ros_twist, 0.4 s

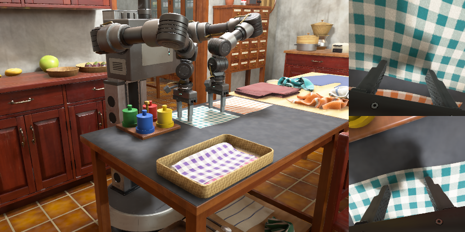R 348 -66 16, 0 0 -100, -98 20 0, 60. L 388 128 22, 0 0 -100, -98 20 0, 68. Base. Camera 1131 -1051 418, -62 72 -30, 76 65 -1

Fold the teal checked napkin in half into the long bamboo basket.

right_twist: {linear: {x: 0.000, y: -0.003, z: -0.011}, angular: {x: 0.00, y: 0.00, z: 0.00}}
right_gripper: {position: 0.060}
left_twist: {linear: {x: 0.000, y: 0.000, z: -0.010}, angular: {x: 0.00, y: 0.00, z: 0.00}}
left_gripper: {position: 0.068}
cmd_vel: {linear: {x: 0.000, y: 0.000}, angular: {z: 0.000}}
